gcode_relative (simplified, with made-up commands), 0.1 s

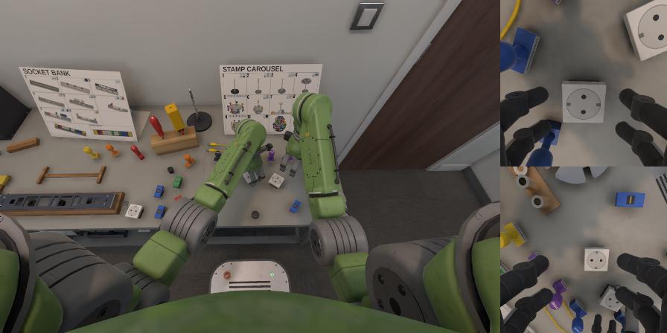R 470 -161 169, 0 0 -100, -84 54 0, 64, tips 18 -40 147, 18 40 146, -18 40 146, -18 -40 146. L 490 -12 56, 0 0 -100, -88 -48 0, 67, tips 19 41 147, 18 -42 146, -18 -41 147, -18 41 147. Base. Camera 100 -2 802, 49 -1 -87, -2 -100 0

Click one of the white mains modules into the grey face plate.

T1 G91 G1 X0.0 Y0.0 Z0.0 A0.0 B0.0 C0.0 S63.9
T2 G91 G1 X-0.5 Y0.3 Z-3.8 A0.0 B0.0 C0.0 S66.5
T2 M100 (thumb) 0.0 -1.1 0.5
T2 M100 (index) 0.0 0.9 0.0
